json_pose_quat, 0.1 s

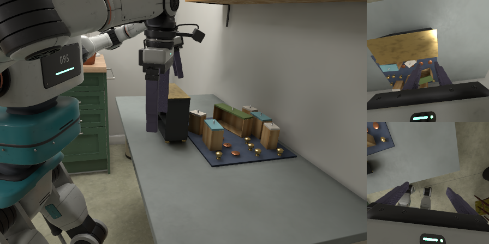R 429 -99 260, 0 0 -100, 0 -100 0, 128. L 408 496 246, 23 10 -97, -40 92 0, 44. Base. Camera 546 -736 497, -8 93 -36, 99 11 6
{"right": {"position": [0.429, -0.099, 0.260], "rotation": [0.001, -1.000, 0.001, -0.001], "gripper": 0.128}, "left": {"position": [0.408, 0.496, 0.246], "rotation": [0.126, -0.201, 0.971, 0.024], "gripper": 0.044}, "base": [0.000, 0.000, 0.000]}

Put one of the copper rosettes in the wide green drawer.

{"left": {"position": [0.408, 0.496, 0.247], "rotation": [0.127, -0.201, 0.971, 0.025]}, "base": [0.029, -0.001, -0.108]}
